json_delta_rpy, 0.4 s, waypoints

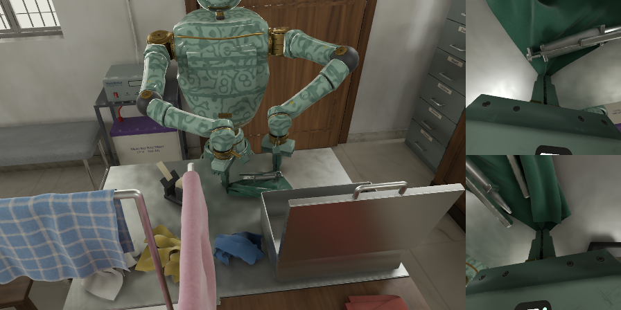R 518 -3 18, 1 1 -100, 93 -37 1, 2. L 440 191 17, 0 1 -100, -43 -90 -1, 2. Base. Camera 1381 25 769, -81 0 -59, 3 100 -3

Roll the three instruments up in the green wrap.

{"right": {"position": {"x": -39.7, "y": 1.0, "z": -1.3}, "rotation": {"roll": -0.5, "pitch": 0.5, "yaw": -6.9}, "grip": 0.04}, "left": {"position": {"x": -17.6, "y": 14.4, "z": -0.3}, "rotation": {"roll": 0.2, "pitch": 0.2, "yaw": -5.2}, "grip": 0.04}}
